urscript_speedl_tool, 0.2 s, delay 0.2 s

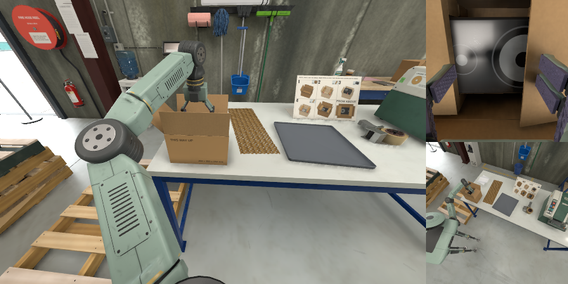R -64 272 571, 1 99 14, 100 0 -6, 100. Base. Head -12 35. Camera 454, 0 57 82, 100 0 0

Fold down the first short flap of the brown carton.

speedl(in_tool([0.015, -0.184, -0.102, 0.00, 0.00, 0.00]), a=5)
rq_move(42)
set_base([0.000, 0.000, 0.00])
set_head([0.00, 0.00])
